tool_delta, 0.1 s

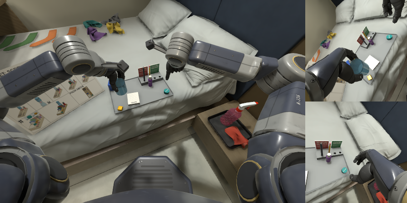R 83 370 433, -12 99 8, 40 -3 91, 42, tips 14 18 125, 23 75 126, 6 75 125, -10 40 66, -21 39 59. L -151 359 351, 0 100 1, -15 1 -99, 47, tips 15 -15 125, 24 -78 125, 6 -77 125, -11 -42 56, -22 -42 51. Base. Head 0 54. Camera 760, 0 82 58, 100 0 0

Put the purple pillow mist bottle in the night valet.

R546519519498505515501t500500500i500500500m500500500r500500500l500500500 L467537482499500500485t502479497i499511498m501510497r500500500l500500500 B500500500
